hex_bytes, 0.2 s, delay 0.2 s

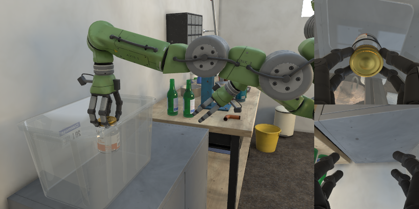R 185 327 948, -59 71 39, -53 2 -85, 91, tips 19 -54 146, 18 53 147, -18 54 147, -18 -54 146. L -169 258 705, -4 100 2, 32 0 95, 42, tips 18 29 146, 18 -30 146, -18 -30 146, -18 30 146. Camera 469, -1 29 96, 100 4 0

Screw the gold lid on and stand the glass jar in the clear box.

80080080080080080045F8008008008008008008008008008008008008007FF9D08087E8801C9A800800800800800800800800800800800800
